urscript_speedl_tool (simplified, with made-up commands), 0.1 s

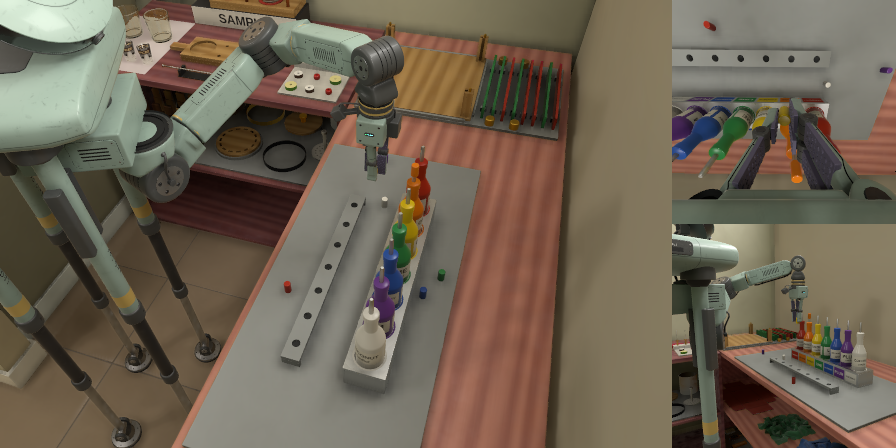R 51 736 813, -1 100 0, 31 0 95, 13. Base. Camera 981, -3 74 67, 100 4 0

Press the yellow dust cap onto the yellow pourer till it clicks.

speedl(in_tool([-0.165, -0.098, -0.131, 0.00, 0.00, 0.00]), a=5)
rq_move(255)
set_base([0.000, 0.000, 0.00])
